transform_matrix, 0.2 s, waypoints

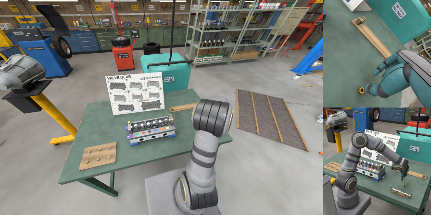R 421 -240 74, -1 1 -100, 100 -1 -1, 13, tips 13 21 105, 13 58 106, 5 36 62. Base. Camera 19 138 652, 70 -18 -70, -24 -97 0
matrix: 0.012 1.000 -0.009 0.421 1.000 -0.012 0.006 -0.240 0.006 -0.009 -1.000 0.074; gripper: 0.013; thumb: 0.013 0.021 0.105; index: 0.013 0.058 0.106; middle: 0.005 0.036 0.062
base: 0.000 0.000 0.000

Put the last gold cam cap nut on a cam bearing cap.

matrix: -0.004 1.000 -0.003 0.420 1.000 0.004 0.002 -0.258 0.002 -0.003 -1.000 0.058; thumb: 0.013 0.022 0.105; index: 0.013 0.058 0.105
